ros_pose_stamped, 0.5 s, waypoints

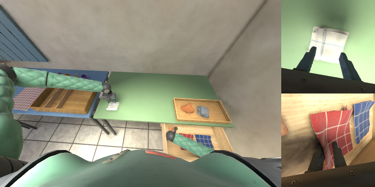R 327 -401 660, -4 -68 -73, -4 -73 68, 20. L 638 286 880, 0 0 -100, -4 -100 0, 54. Base. Head 0 52. Camera 136 1 1666, 61 0 -79, 0 -100 0
right_pose: {position: {x: 0.3267, y: -0.4007, z: 0.6601}, orientation: {x: 0.930, y: -0.028, z: -0.010, w: 0.365}}
right_gripper: {position: 0.0204}
left_pose: {position: {x: 0.6384, y: 0.2863, z: 0.8803}, orientation: {x: -1.000, y: 0.018, z: 0.001, w: 0.000}}
left_gripper: {position: 0.0537}
base: {forward: 0.0000, left: 0.0000, turn_left: 0.000}
head: {pan: 0.001, tilt: 0.908}

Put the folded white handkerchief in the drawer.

right_pose: {position: {x: 0.3272, y: -0.3912, z: 0.6675}, orientation: {x: 0.933, y: -0.027, z: -0.011, w: 0.358}}
right_gripper: {position: 0.0254}
left_pose: {position: {x: 0.6385, y: 0.2863, z: 0.8802}, orientation: {x: -1.000, y: 0.018, z: 0.001, w: 0.001}}
base: {forward: 0.0000, left: -0.0001, turn_left: 0.000}
head: {pan: 0.003, tilt: 0.908}
